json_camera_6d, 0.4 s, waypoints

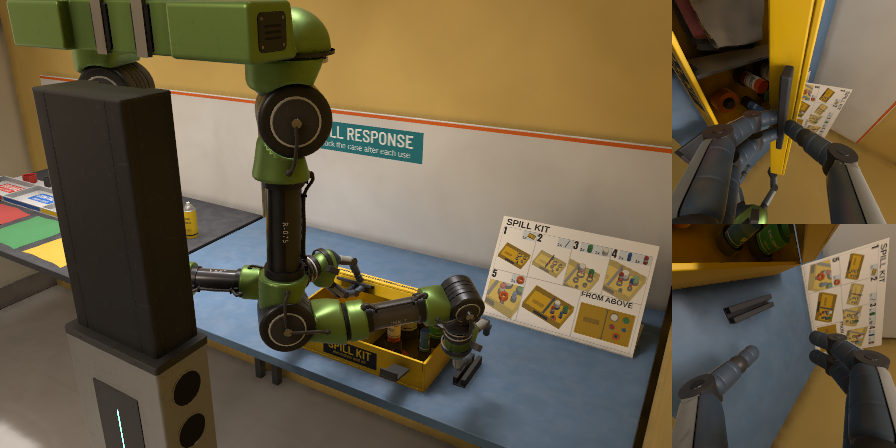R 313 273 1345, 45 27 85, 45 -89 5, 55, tips 0 -36 145, 12 36 147, -12 35 147. L 52 142 1457, 70 34 62, 32 -94 16, 3, tips 0 8 144, 12 -13 145, -12 -13 147. Base. Camera 1736, -1 -93 -38
{"right": {"position": [0.313, 0.273, 1.345], "rotation": [-0.774, -0.355, 0.524, 0.446, -0.894, 0.053], "gripper": 0.055, "thumb": [0.000, -0.036, 0.145], "index": [0.012, 0.036, 0.147], "middle": [-0.012, 0.035, 0.147]}, "left": {"position": [0.052, 0.142, 1.457], "rotation": [-0.635, -0.088, 0.767, 0.317, -0.936, 0.155], "gripper": 0.003, "thumb": [0.000, 0.008, 0.144], "index": [0.012, -0.013, 0.145], "middle": [-0.012, -0.013, 0.147]}, "base": [0.000, 0.000, 0.000]}

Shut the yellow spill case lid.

{"right": {"position": [0.313, 0.272, 1.345], "rotation": [-0.774, -0.355, 0.524, 0.445, -0.894, 0.053], "gripper": 0.055, "thumb": [0.000, -0.037, 0.145], "index": [0.012, 0.036, 0.147], "middle": [-0.012, 0.036, 0.147]}, "left": {"position": [0.038, 0.192, 1.455], "rotation": [-0.626, -0.126, 0.770, 0.262, -0.964, 0.055], "gripper": 0.000, "thumb": [0.000, -0.004, 0.139], "index": [0.012, -0.008, 0.143], "middle": [-0.012, 0.002, 0.140]}, "base": [0.000, 0.000, 0.000]}
